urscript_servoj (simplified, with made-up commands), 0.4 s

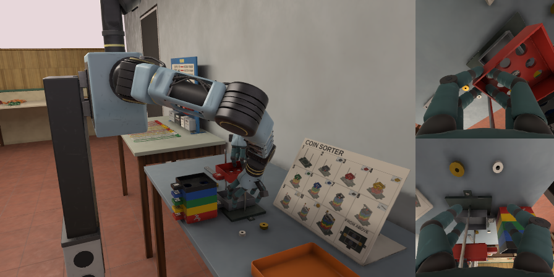R joints 75 56 -111 102 -82 41 36, 419 -161 112, -1 45 -89, -100 0 1, 75, tips 19 -46 131, 19 45 131, -19 46 131, -19 -45 131. L joints 77 13 -98 67 -96 76 -80, 519 45 156, -4 -1 -100, -70 -71 3, 1, tips 18 8 129, 19 -9 129, -19 -9 129, -19 9 130. Torso joints 880. Base. Camera -63 -978 567, 38 89 -25, 92 -40 -2
right: servoj([1.3093, 0.9708, -1.9425, 1.7750, -1.4307, 0.7095, 0.6280])
right: rq_move(84)
right: set_thumb([0.019, -0.046, 0.131])
right: set_index([0.019, 0.045, 0.131])
right: set_middle([-0.019, 0.046, 0.131])
right: set_ring([-0.019, -0.045, 0.131])
left: servoj([1.3354, 0.2305, -1.7062, 1.1628, -1.6751, 1.3261, -1.3929])
left: rq_move(253)
left: set_thumb([0.018, 0.008, 0.129])
left: set_index([0.019, -0.009, 0.129])
left: set_middle([-0.019, -0.009, 0.129])
left: set_ring([-0.019, 0.009, 0.130])
set_torso([0.880])
set_base([0.000, 0.000, 0.0000])

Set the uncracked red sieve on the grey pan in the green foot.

right: servoj([1.3064, 0.9679, -1.9438, 1.7748, -1.4389, 0.7000, 0.6342])
right: rq_move(83)
right: set_index([0.019, 0.046, 0.131])
left: servoj([1.2157, 0.1563, -1.7474, 0.9896, -1.7196, 1.2025, -1.4640])
left: rq_move(255)
left: set_thumb([0.020, -0.014, 0.116])
left: set_index([0.017, 0.024, 0.106])
left: set_middle([-0.021, 0.024, 0.105])
left: set_ring([-0.021, -0.026, 0.103])
